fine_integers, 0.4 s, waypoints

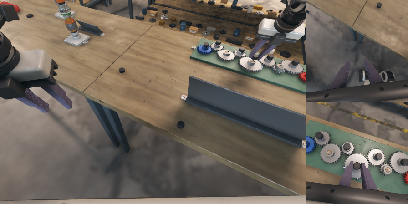R 686 -463 897, 32 -11 -94, -32 -95 0, 25. L 369 250 983, 18 3 -98, 17 -98 0, 48. Base. Camera 143 -1 1302, 59 -1 -81, -1 -100 0
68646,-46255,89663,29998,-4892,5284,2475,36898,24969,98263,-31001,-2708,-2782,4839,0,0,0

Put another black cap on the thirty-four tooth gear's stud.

68624,-46337,88514,29995,-4894,5298,3976,36904,24964,98264,-31000,-2709,-2782,4839,2,-1,0
